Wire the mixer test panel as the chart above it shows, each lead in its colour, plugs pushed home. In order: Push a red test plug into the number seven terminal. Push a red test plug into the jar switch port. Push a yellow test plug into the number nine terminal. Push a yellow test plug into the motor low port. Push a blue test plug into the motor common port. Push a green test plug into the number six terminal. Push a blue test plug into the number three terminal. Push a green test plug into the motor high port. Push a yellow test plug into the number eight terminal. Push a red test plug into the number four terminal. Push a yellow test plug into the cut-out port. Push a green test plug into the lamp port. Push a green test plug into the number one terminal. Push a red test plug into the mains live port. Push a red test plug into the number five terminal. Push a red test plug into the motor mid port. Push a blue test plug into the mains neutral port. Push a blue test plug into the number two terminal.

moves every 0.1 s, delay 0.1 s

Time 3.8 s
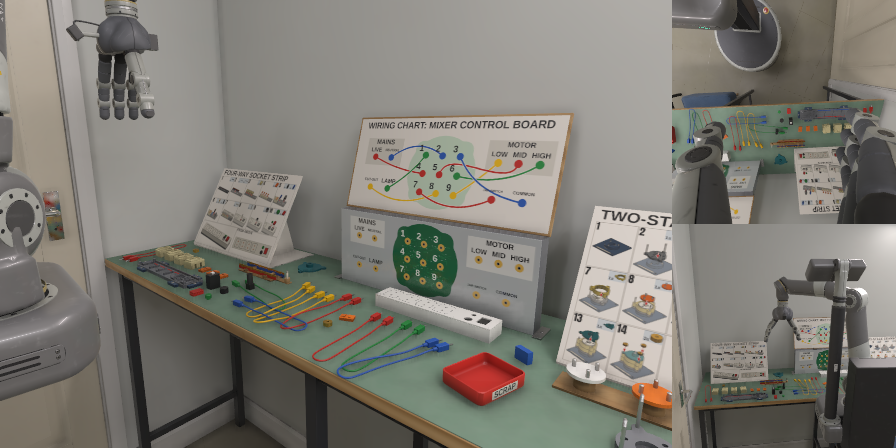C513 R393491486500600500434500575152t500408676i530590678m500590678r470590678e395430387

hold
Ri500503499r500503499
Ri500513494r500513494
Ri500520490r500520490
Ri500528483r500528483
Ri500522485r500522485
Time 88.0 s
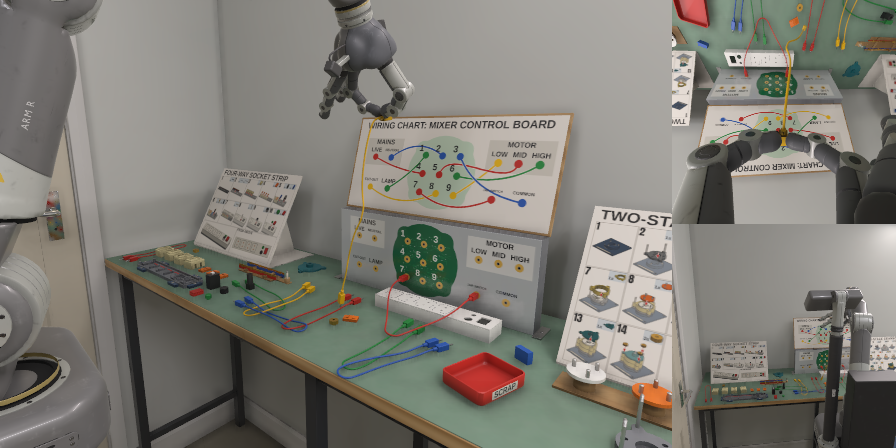C513 R521497464529585543427491567004t500485659i530622658m500512660r470626655e418460385

R484515483496500503500
R483516481496500504500
R483517480496500504500
R484517481497499504500
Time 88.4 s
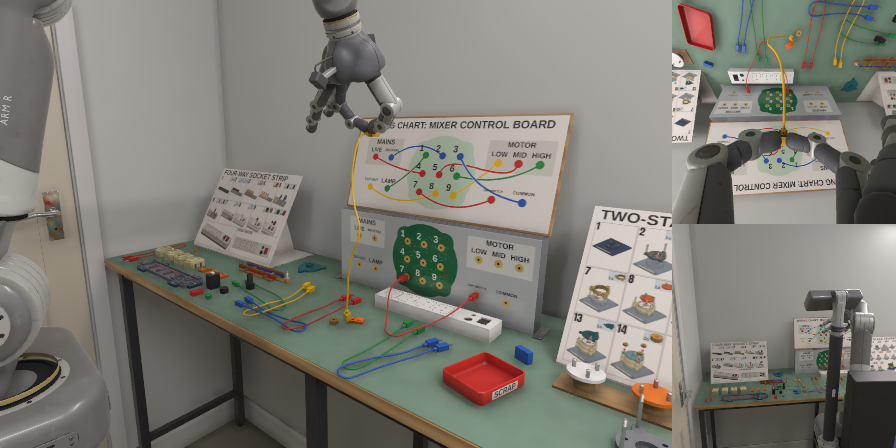C513 R514505456526589539427492568004t500485659i530622658m500512660r470626655e411458381

R484517481497499504500
R485519481496500503500
R487520481496500503500
R489522482497500503500
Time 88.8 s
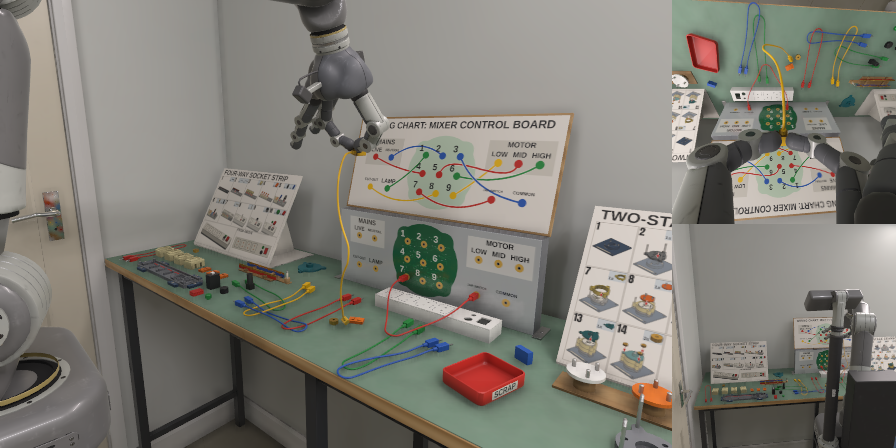C513 R506514446521592534427491568004t500485659i530622658m500512660r470626655e405457377

R492524483498500502500
R496526485
R499527488499500501500
R502529490
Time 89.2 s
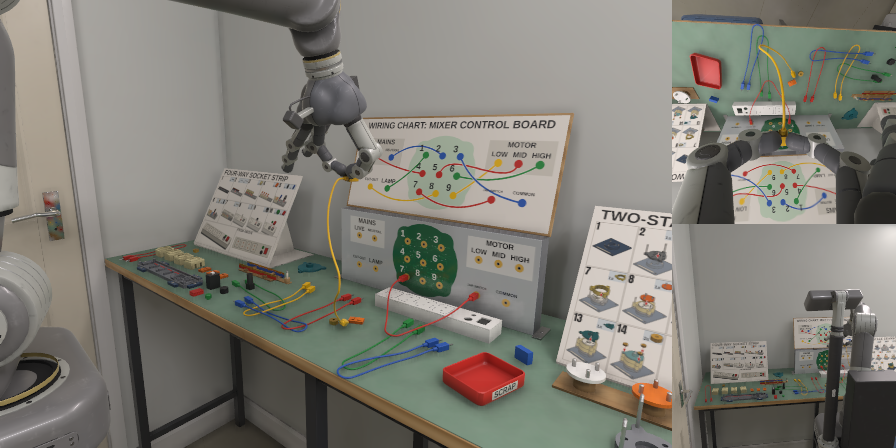C513 R505526440519592533427491568004t500485659i530622658m500512660r470626655e402457376

R504530491500500500500
R506528492501500499500
R507525493502500498500
R506521495
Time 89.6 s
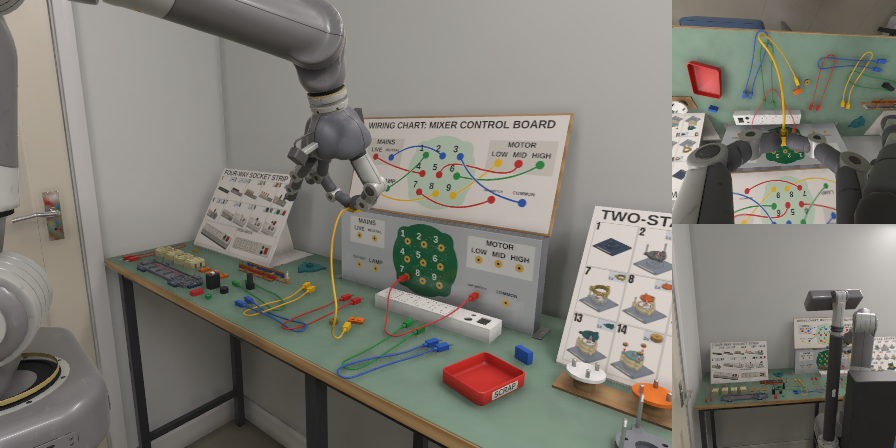C513 R507537437521592534427491567004t500485659i530622658m500512660r470626655e403457376

R505516496501500499500
R503509498
hold
hold
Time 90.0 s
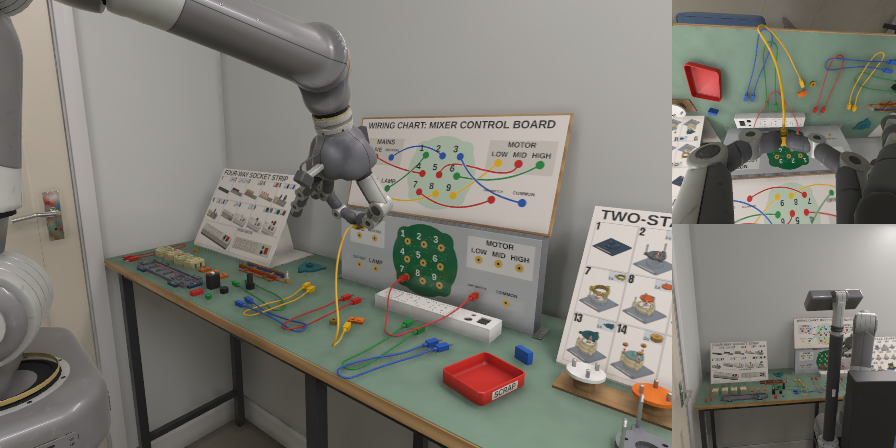C513 R509542436521591535427491567004t500485659i530622658m500512660r470626655e405457376

hold
hold
hold
R506507501501500498500
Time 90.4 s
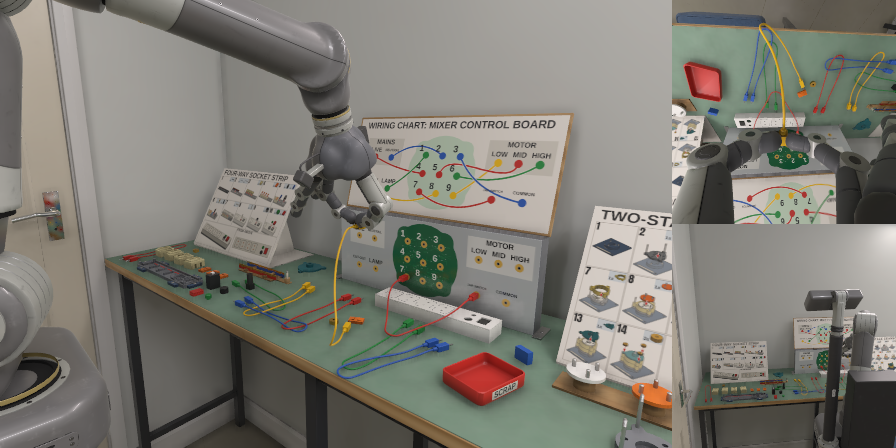C513 R509542436521591535427491567004t500485659i530622658m500512660r470626655e404457376

R514516501503500497500
R522524502504501496500
R527529504505501495500
R528533508505500495500
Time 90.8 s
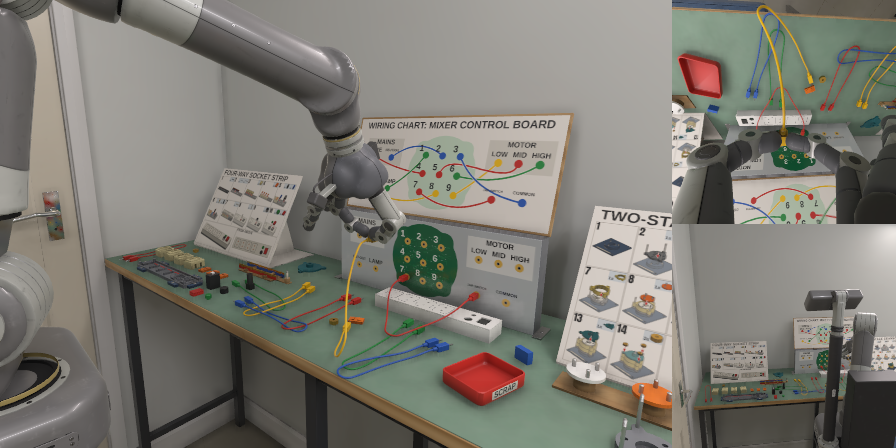C513 R518551438526588540426492567004t500485659i530622658m500512660r470626655e412458378

R527535513504500496500
R524533521502499497500
R521531528501498498500
R519530531
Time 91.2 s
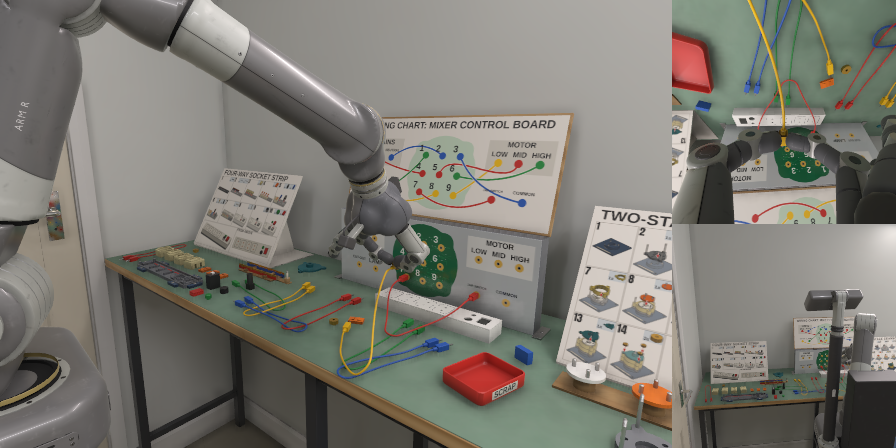C513 R529566447529586543425492566004t500485659i530622658m500512660r470626655e427463384

R519530532501499499500
R519529532501498499500
R519529532
R519529533500498499500
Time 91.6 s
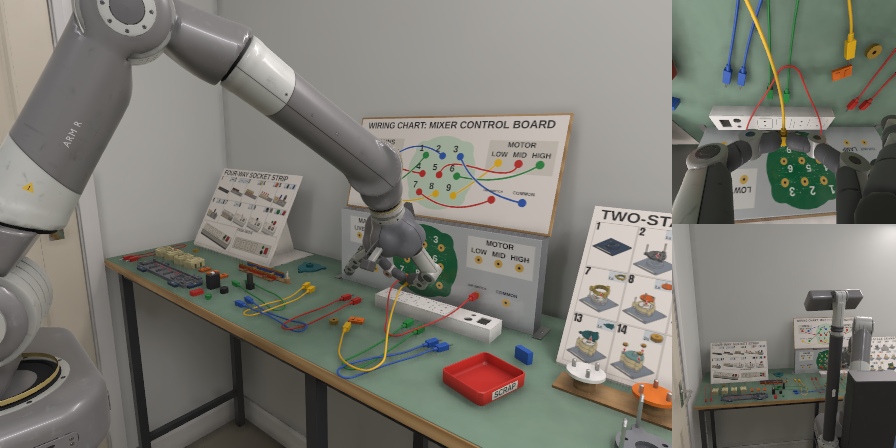C513 R538581462528585544423492564004t500485659i530622658m500512660r470626655e441471392

R519527533
R522521532501499499500
R524514529
R521507524
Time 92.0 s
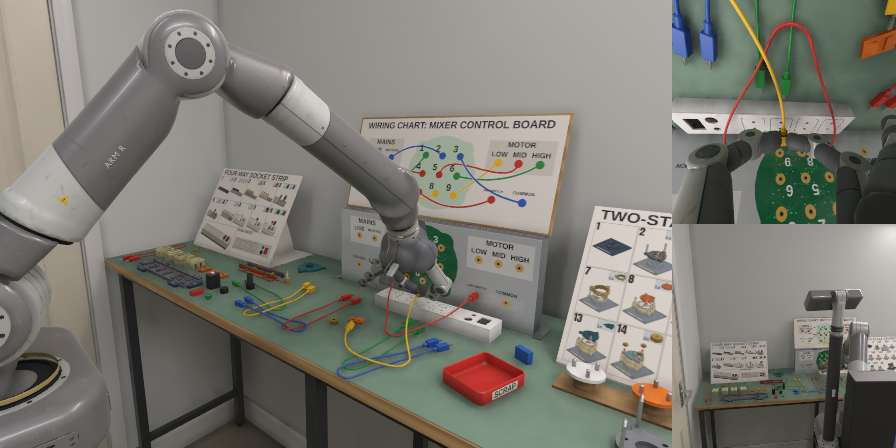C513 R547589474527585545422492562004t500485659i530622658m500512660r470626655e453482402

R515502518
R507499509
hold
R501499500
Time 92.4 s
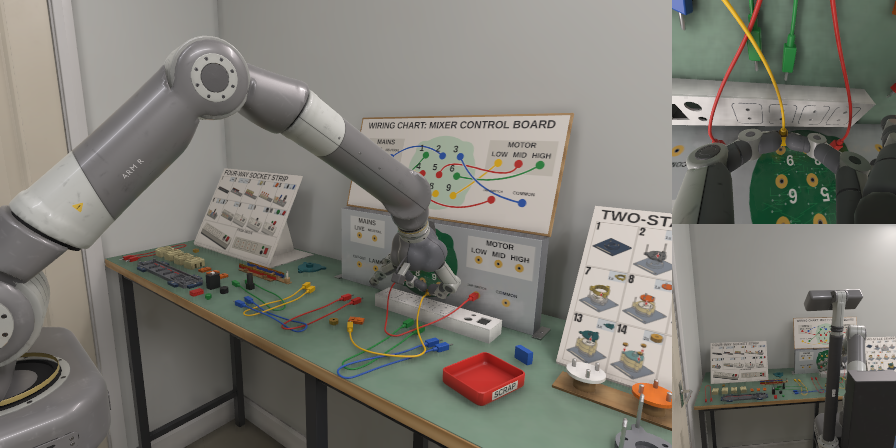C513 R551590479527585545422492562004t500485659i530622658m500512660r470626655e456485405

hold
hold
R501498500497498502500
R502496500494497505500
hold
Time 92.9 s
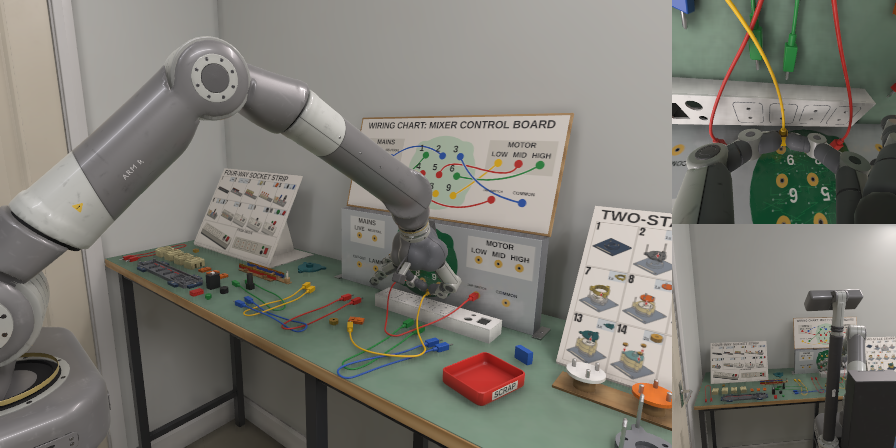C513 R551589479525587543421492561004t500485659i530622658m500512660r470626655e456487407

R500500500498500501500
hold
hold
hold
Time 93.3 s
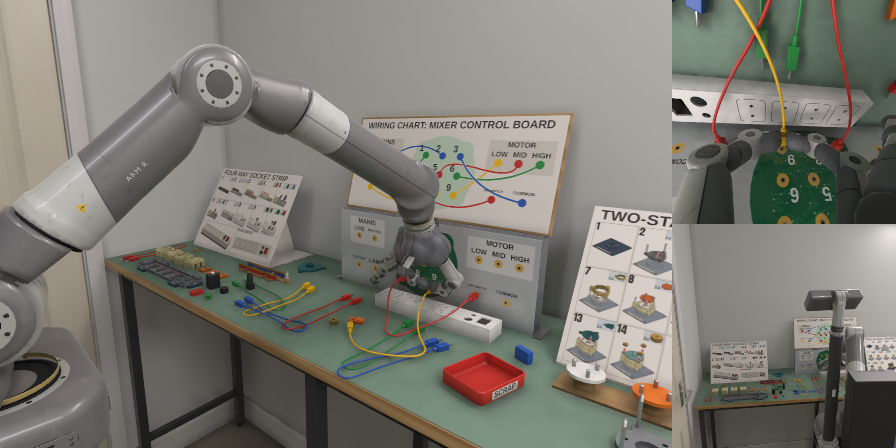C513 R551589479523589540421493561004t500485659i530622658m500512660r470626655e456488408

R500500500
R500500501
R501501502
R502501503501499501500
R502500503
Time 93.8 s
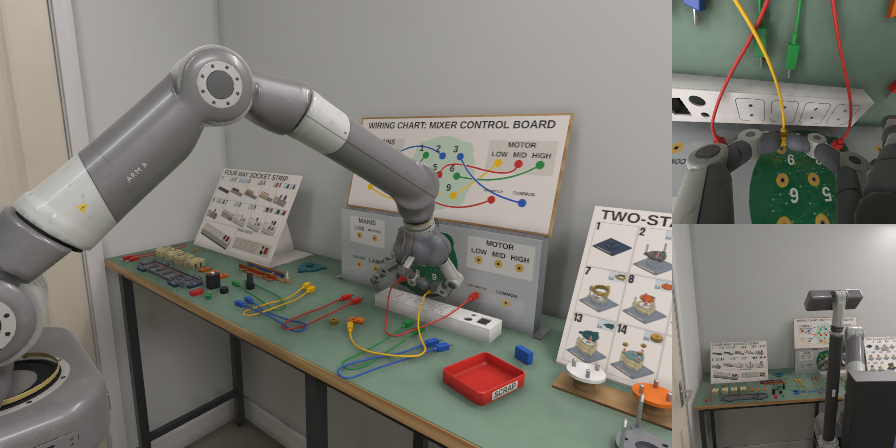C513 R551589480523589540421492561004t500485659i530622658m500512660r470626655e457488408

R503500503500500500500
R503500504
R504500504
R505500504
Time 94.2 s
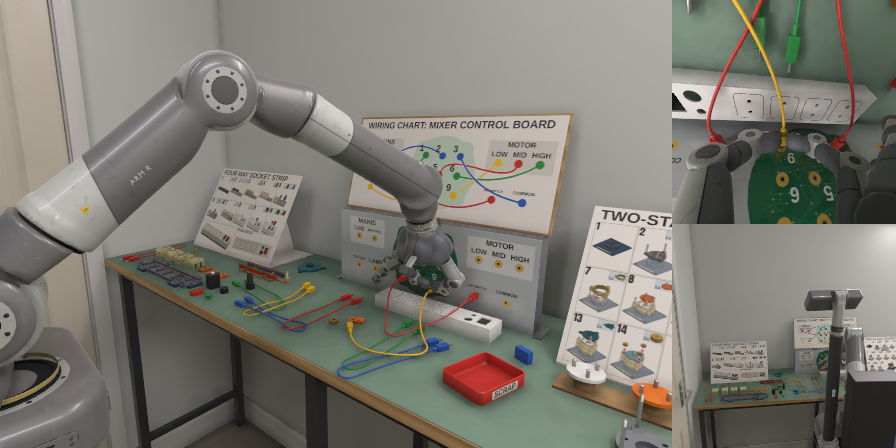C513 R553590481522589541421492561004t500485659i530622658m500512660r470626655e458490409

R503500505
hold
hold
hold
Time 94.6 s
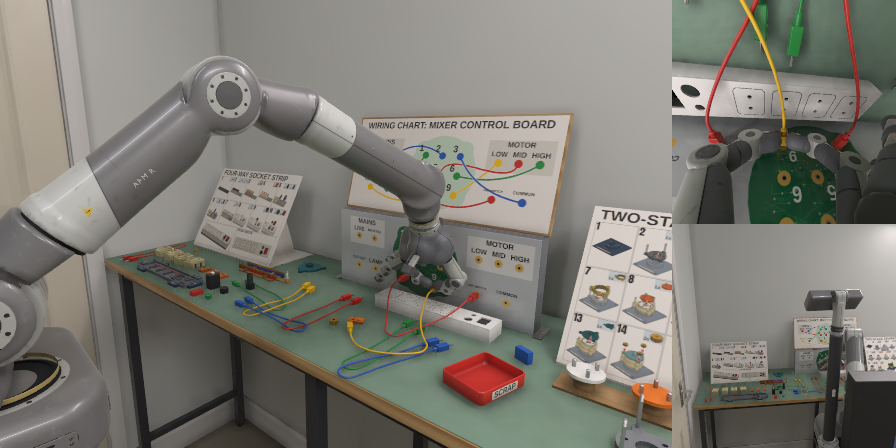C513 R554589482522589541421492561004t500485659i530622658m500512661r470626655e459491410

R502501503
R504501505
R507501508
R509502511
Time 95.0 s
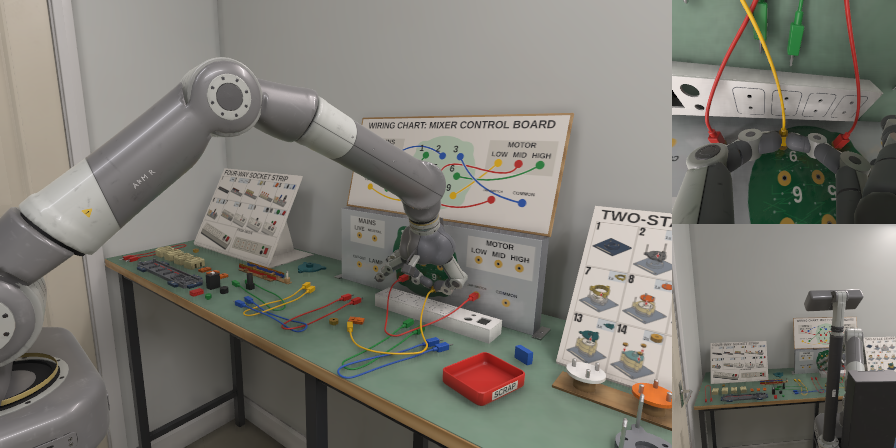C513 R555590483522589541421492561004t500485658i530622658m500513661r470626655e459492410

R507502509
hold
hold
hold
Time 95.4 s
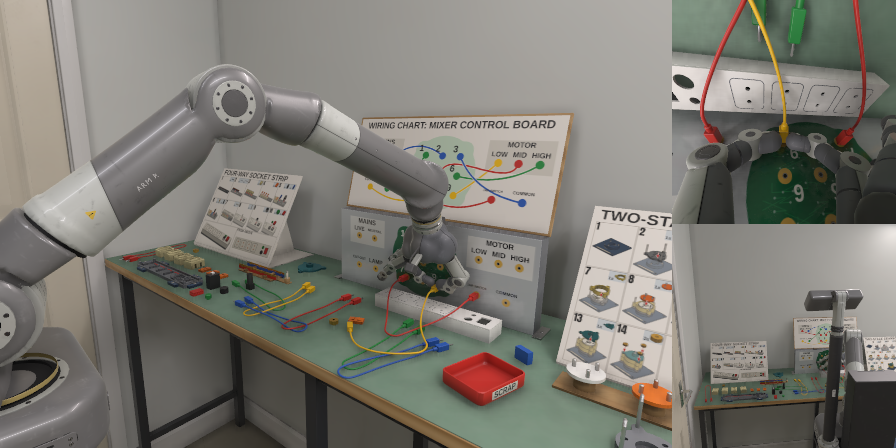C513 R556590485522589541421492561004t500485658i530622658m500512661r470626655e460494411

R501502501t500511493i500502498m500483490
R500502500t500504498i500501499m500494497
Rt500499500i500499500m500501500
R500503499t500498500i500499501m500502500
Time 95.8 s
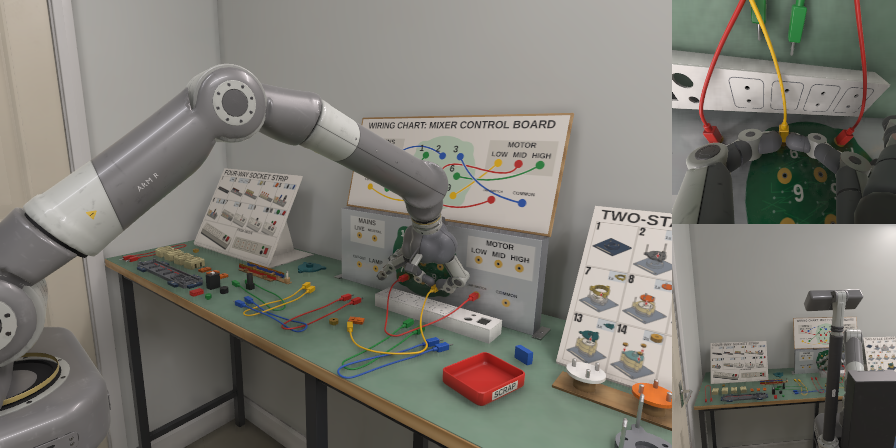C513 R556590485522589541421492561004t500485658i530623658m500513661r470626655e460493411

R496504497503499497500t500496500m500504500
R493505495506499495500t500495500m500504500
R492504494507499495500t500496500m500503500
R492504495506498495500t500497500
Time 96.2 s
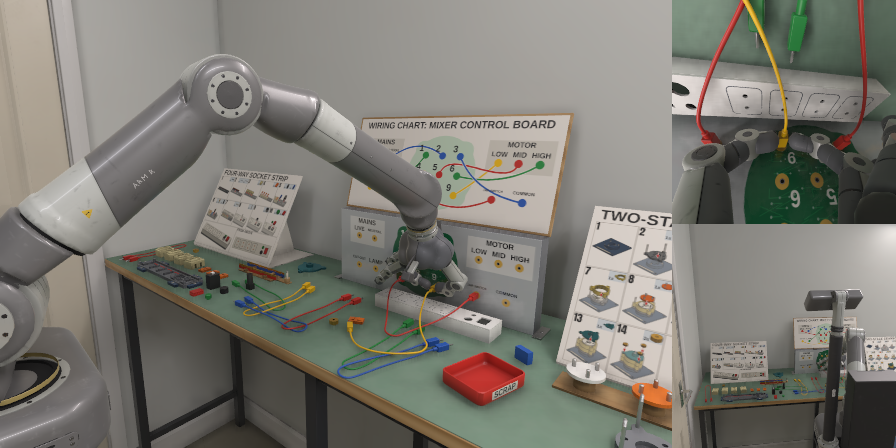C513 R553592483527583548419492559014t500480658i530623658m500517661r470626655e459489405

Rt500499500i500501500r500499501
R498500498501500499500t500501500i500501499
R500500500t500501500i500501499
Rr500499501
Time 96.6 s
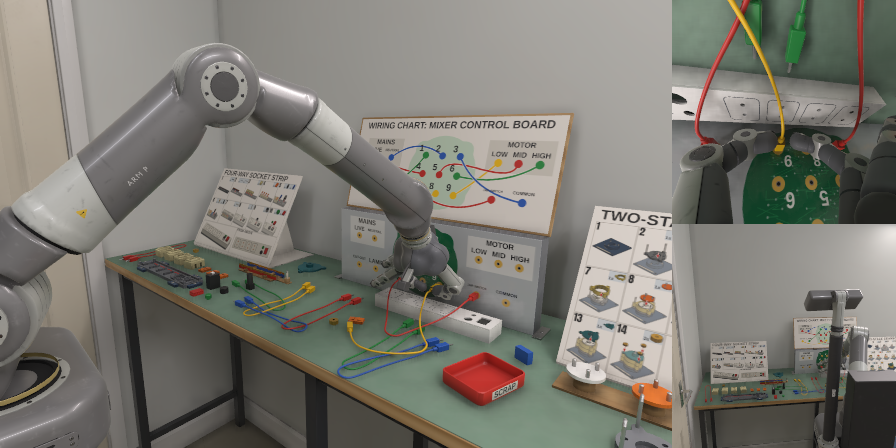C513 R552592483528582550419493558014t500480658i530622660m500517661r470626656e459488402

Rt500504500i500503497m500495499
R500500499t500505500m500494499
Re498500502
Rt500499500m500495500
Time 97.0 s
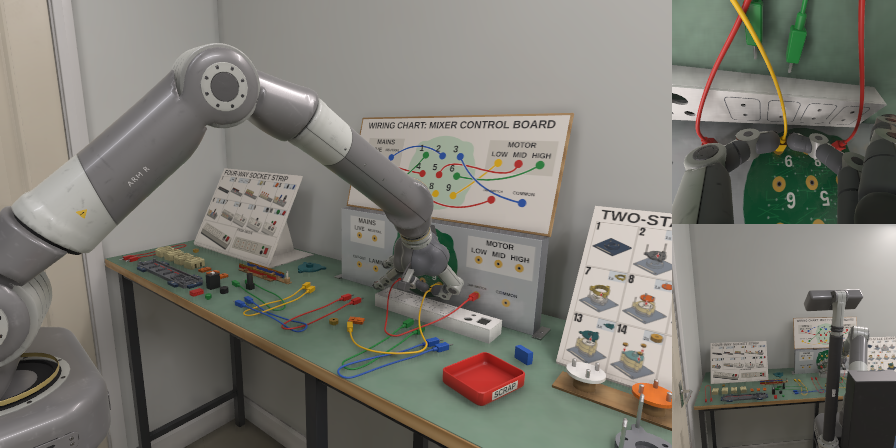C513 R552592482528582550419493558006t500484658i530620661m500513660r470625657e459488402

Rt500500499m500498499
Rt500504497i500502498m500494496r500497503
Rt500508496i500498502m500491494r500493506
Rt500509495i500494505m500489493r500491508
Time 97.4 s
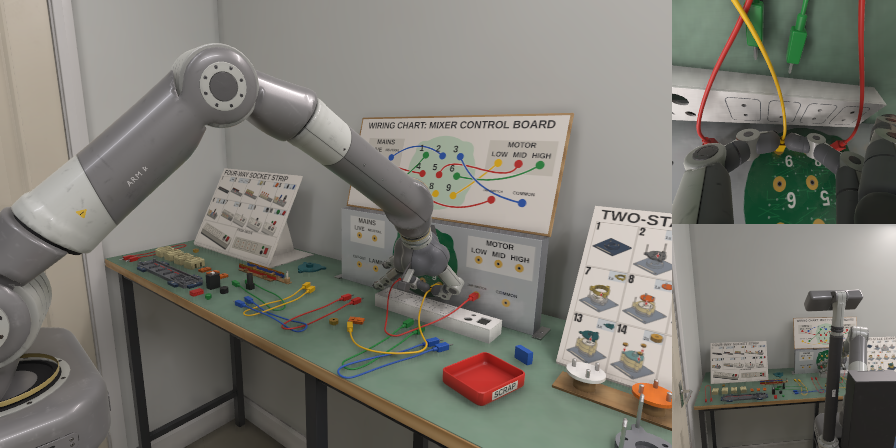C513 R552592482528582550419493558005t500483658i530618663m500511659r470621661e459488403

Rt500509495i500493505m500488493r500492506
Ri500493505r500492506
Ri500494504r500492506
Rt500510495i500493504r500492505
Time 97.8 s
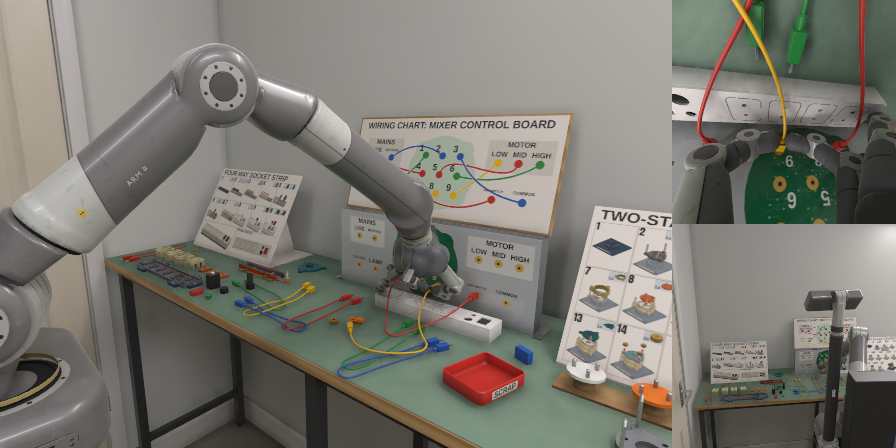C513 R552592482528582550419493558005t500483658i530610669m500511659r470611668e459488403

Ri500493504r500493505
Ri500508494r500505496
Ri500508495
Ri500508494r500503498
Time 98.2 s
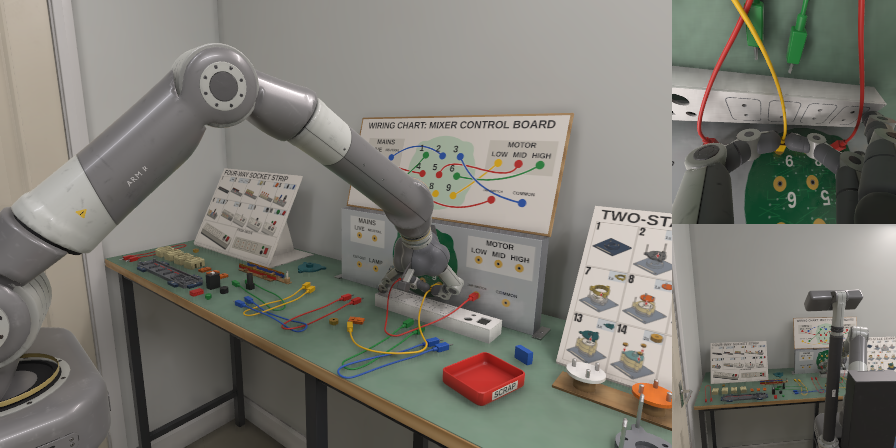C513 R552592482528582550419493558005t500484658i530613666m500512660r470610669e459488403

Ri500508494r500503498
Ri500507494
Ri500508494r500503498
Ri500506495r500503498
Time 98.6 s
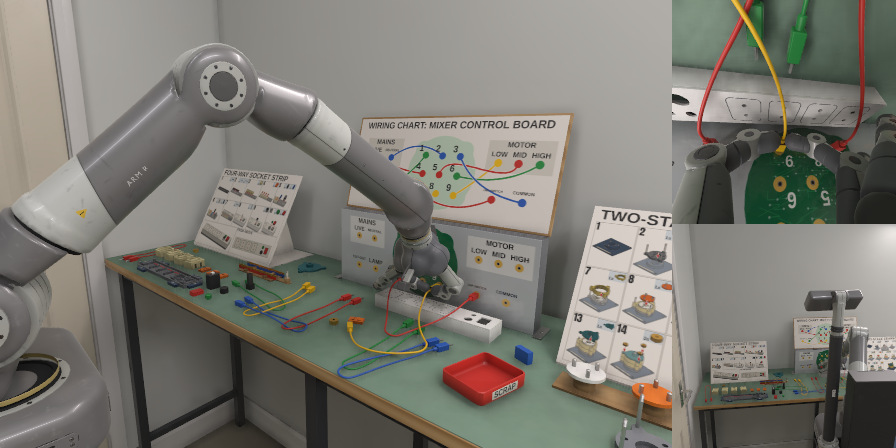C513 R552592482528582550419493558005t500484658i530622659m500511660r470613667e459488403

hold
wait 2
R501500502
R503500504
R505500506
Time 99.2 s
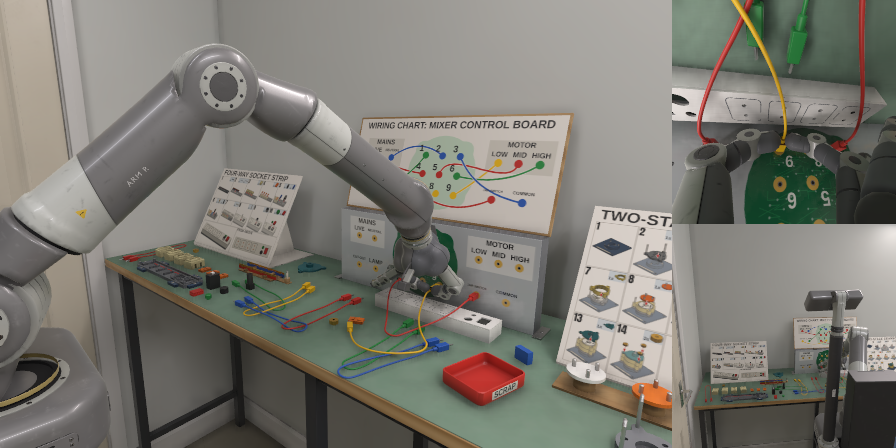C513 R553592483528582550419493558005t500484658i530625656m500512660r470613666e459488403

R506501508
R506501508
R505501508
hold
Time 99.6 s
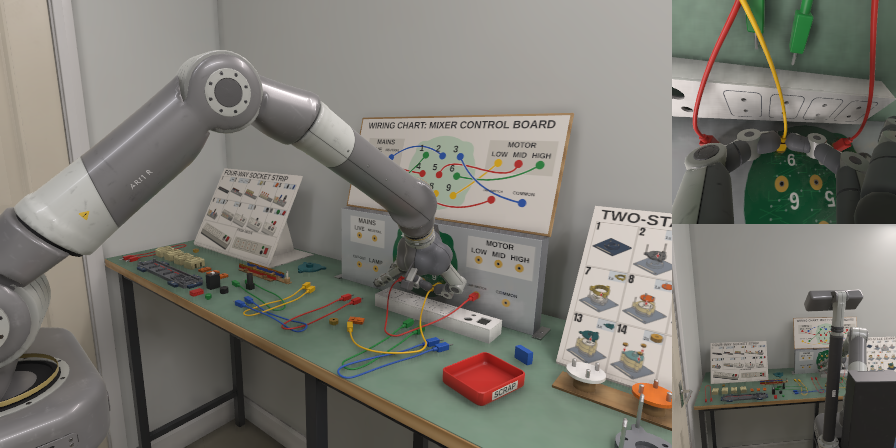C513 R554592484528582550419492558005t500484658i530625656m500512660r470613666e460490404

R503501505t500508496i500503497m500489494r500503498
hold
Rr500503498
R503501505r500503498
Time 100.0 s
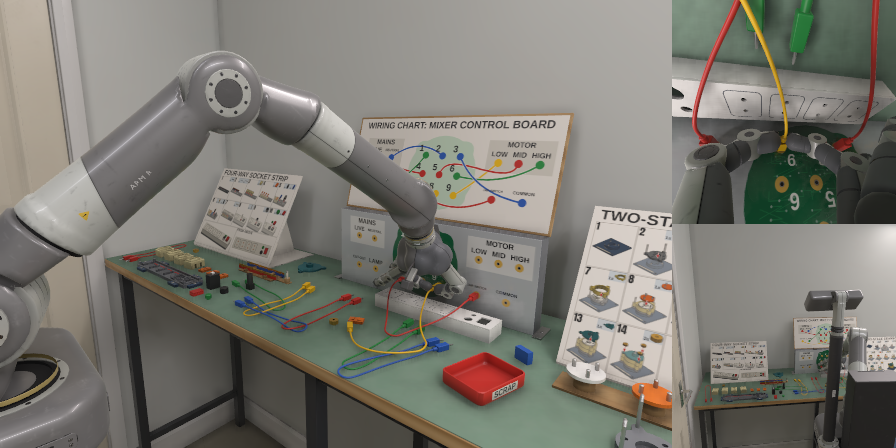C513 R554592484528582550419493558005t500484658i530627655m500512659r470617664e460490404

R504501506i500502498r500503498
R505501507r500503498
R505501507
hold
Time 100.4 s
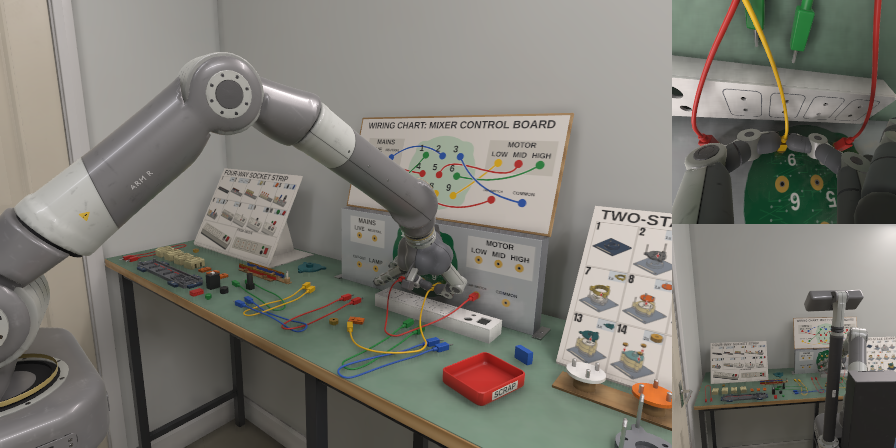C513 R555592484528582550419492558006t500484658i530628654m500513659r470619662e460490405

hold
R500500502t500506497m500491496r500502498
R496499498t500502499m500497499r500501500
R496499497t500499500i500500501m500501500r500499501
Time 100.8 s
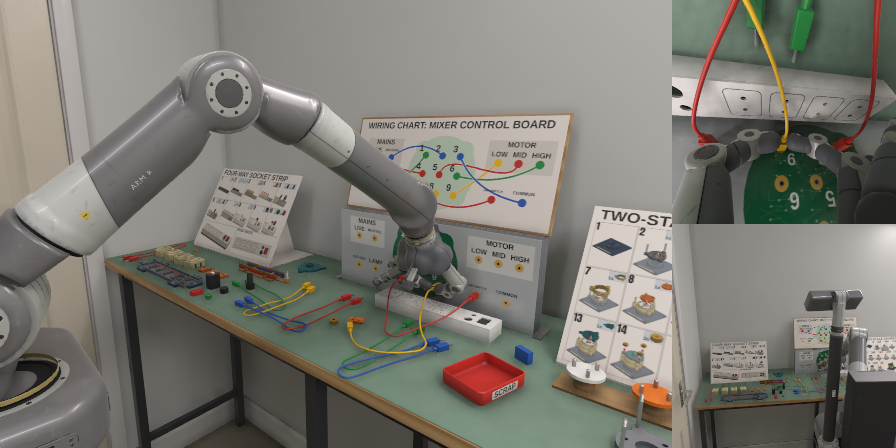C513 R554592484529582550419493558006t500484658i530628654m500513659r470620661e460489404

R497498498t500498499m500502500
R497494497t500496499m500504500
R495490495m500504500
R490487489t500498500r500501499
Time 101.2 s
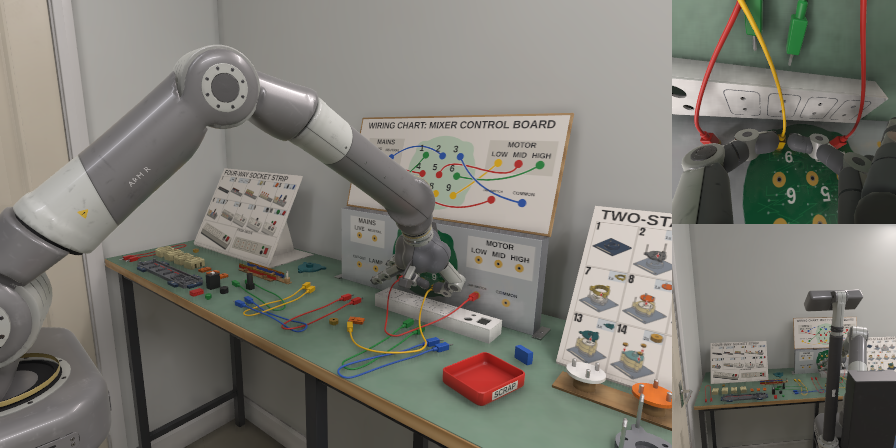C513 R553589483528582550419493558012t500481657i530627655m500516659r470619662e458487403

R484488484500499500500i500499501m500502501r500503497
R481489481500497500500i500498502r500505496
R479491480500496501500m500501501
R476495482500493502500
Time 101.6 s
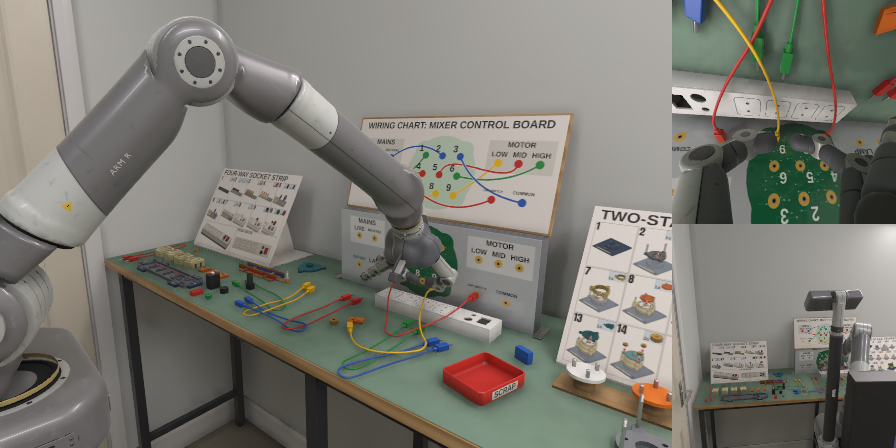C513 R543584474526582552416492554015t500480657i530626656m500518660r470621661e452479395

R474498483500490502500m500501500r500505496
R474499484500489502500
R474499485500488502500e500494475
R474500486500487503500e504497471
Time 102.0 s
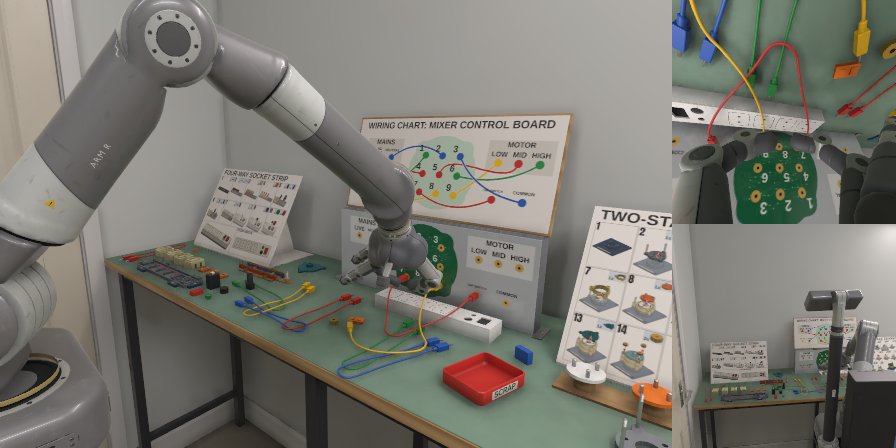C513 R531584467515582555408491539015t500480658i530625657m500518660r470624657e450475385

R475500486500487503500e504500471
R474500487500488503500e503501472
R474500487500488503500e503501473
R475500486500487503500e504503474
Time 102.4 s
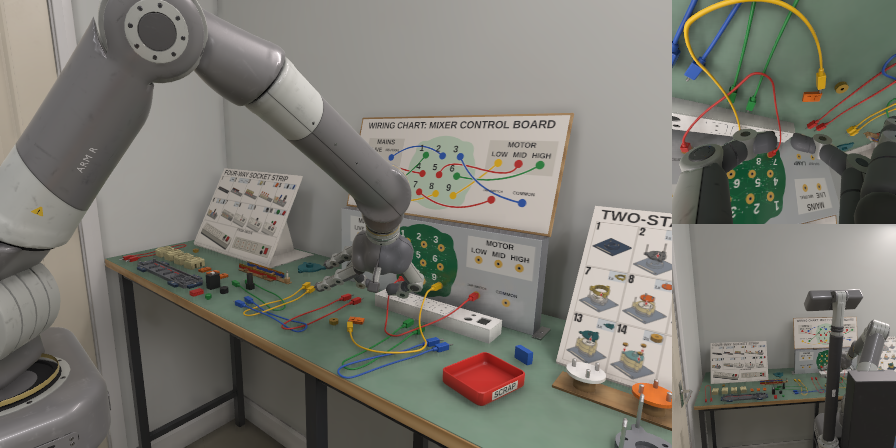C513 R520584462504583556404488524015t500480658i530625657m500518660r470625657e451474372

R475502486500487503500e504504474
R477506488500489502500e505506478
R480511490499491502500e509509480
R485514492499492502500e512511483
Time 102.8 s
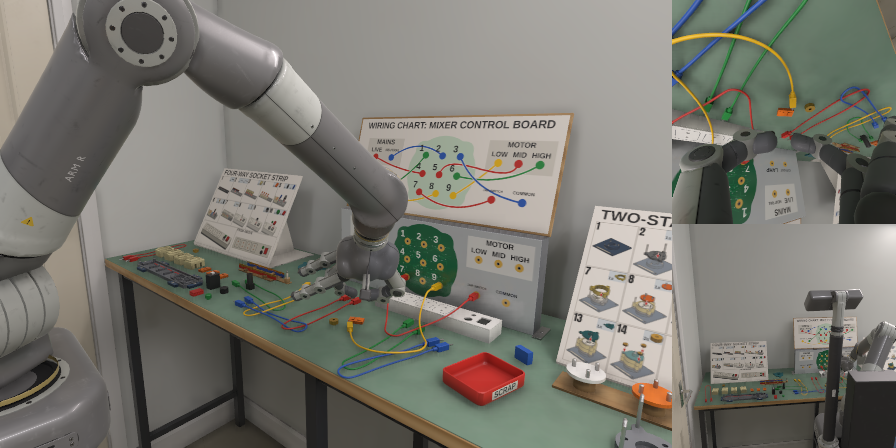C513 R510586456492583555401486507015t500480658i530625657m500518660r470625657e453477362

R489516493500494502500e512511486
R493516496500496501500e512512488
R496514499e512512489
R499508500
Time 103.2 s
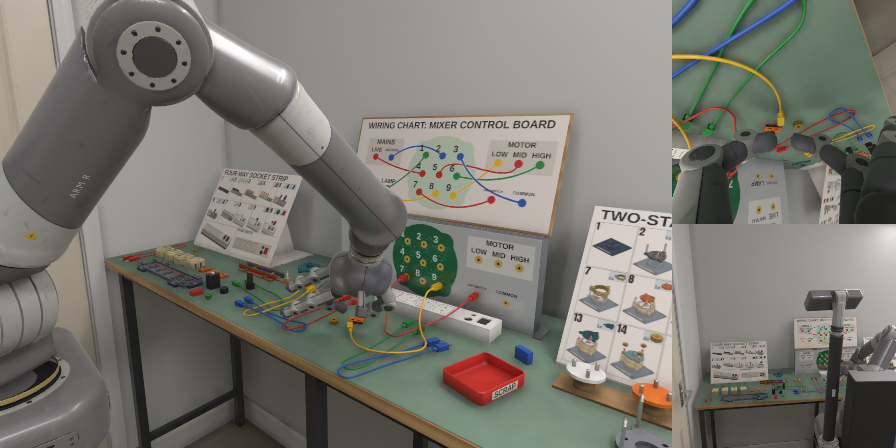C513 R506594454488583555401485501015t500480658i530625657m500518660r470625657e458482357

hold
R500500500
hold
R500501500
R499506502e506507497
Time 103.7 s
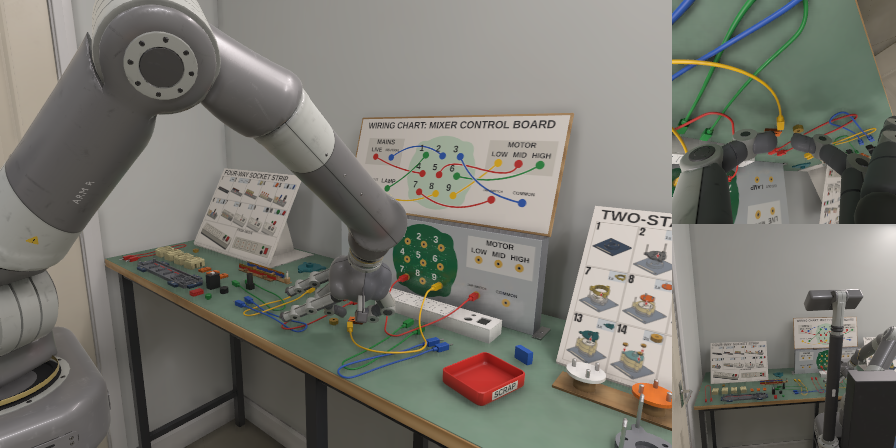C513 R506594454488583554401485501015t500480658i530625657m500518660r470625657e459482356

R499513504500501501500e511513494
R500516505e513515494
R500515505e513514494
R500511505e510512496
